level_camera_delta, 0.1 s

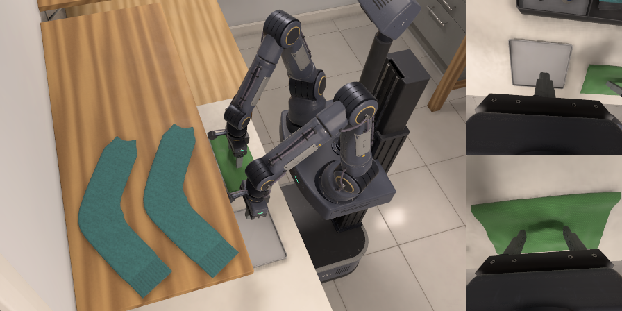R 52 1440 1005, 0 100 0, -31 0 95, 77. L 90 1320 700, -8 100 -2, -30 -1 95, 0. Base. Camera 1466, 3 82 57, 100 -3 0

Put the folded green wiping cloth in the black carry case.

R500504500500500500500 L500500500500500500500
